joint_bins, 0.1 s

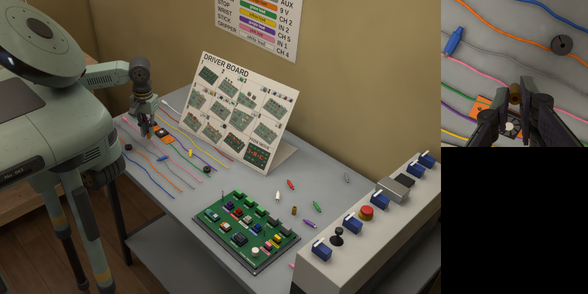R joints -102 101 69 134 68 97 119, 496 170 68, 0 0 -100, -43 90 0, 11. Torso joints 617. Base. Camera -126 -913 995, 51 58 -63, 74 -67 0

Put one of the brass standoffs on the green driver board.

139 134 124 133 120 124 128 0 128 128 128 128
